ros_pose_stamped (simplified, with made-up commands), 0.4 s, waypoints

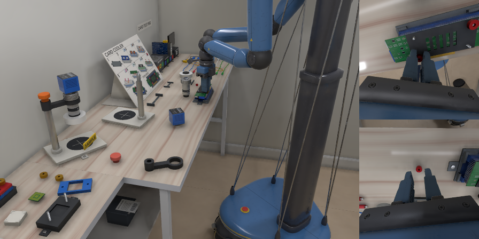R 502 67 52, 0 -1 -100, -77 63 0, 24. L 343 222 63, 0 0 -100, 26 -96 0, 13. Base. Camera -807 1163 646, 74 -50 -45, -57 -82 -2
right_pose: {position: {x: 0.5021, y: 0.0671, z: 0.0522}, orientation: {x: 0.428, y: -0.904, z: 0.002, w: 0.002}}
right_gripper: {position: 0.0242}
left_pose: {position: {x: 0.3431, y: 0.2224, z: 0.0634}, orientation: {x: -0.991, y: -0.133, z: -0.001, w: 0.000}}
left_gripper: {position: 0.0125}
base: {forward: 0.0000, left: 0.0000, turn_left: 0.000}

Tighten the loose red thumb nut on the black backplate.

right_pose: {position: {x: 0.5024, y: 0.0676, z: 0.0514}, orientation: {x: 0.428, y: -0.904, z: 0.002, w: 0.002}}
left_pose: {position: {x: 0.3425, y: 0.2229, z: 0.0616}, orientation: {x: -0.975, y: -0.223, z: -0.001, w: 0.000}}
left_gripper: {position: 0.0275}
base: {forward: 0.0001, left: 0.0002, turn_left: 0.000}
